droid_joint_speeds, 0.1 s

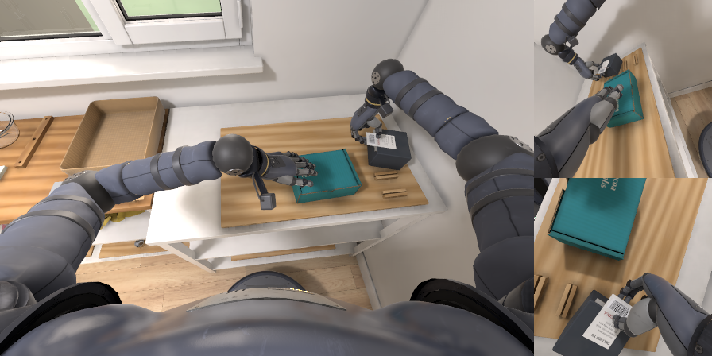R joints 66 36 -67 58 66 -88 -59, 603 -364 95, -13 -64 -76, 15 74 -66, 26, tips 15 27 124, 23 67 125, 6 68 125, -10 40 66, -21 39 59. L joints 51 27 -72 123 45 -72 23, 381 -41 144, 0 0 -100, -45 89 0, 30, tips 55 -104 75, 27 -143 96, 4 -153 102, -18 -145 98, -40 -122 86. Torso joints 784. Base. Camera 118 -1 639, 51 0 -86, -1 -100 0

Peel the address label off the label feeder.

[0.00, 0.03, 0.01, 0.03, 0.00, -0.01, 0.00, 0.73, 0.000, 0.000, 0.000, 0.000, 0.000, 0.000, 0.000, 0.000, 0.000, 0.000, 0.000, 0.000, 0.000, 0.000, 0.000, 0.00, 0.01, 0.00, 0.00, 0.00, 0.00, 0.00, 0.69, 0.000, 0.000, 0.000, 0.000, 0.000, 0.000, 0.000, 0.000, 0.000, 0.000, 0.000, 0.000, 0.000, 0.000, 0.000, 0.000, 0.000, 0.000, 0.00]
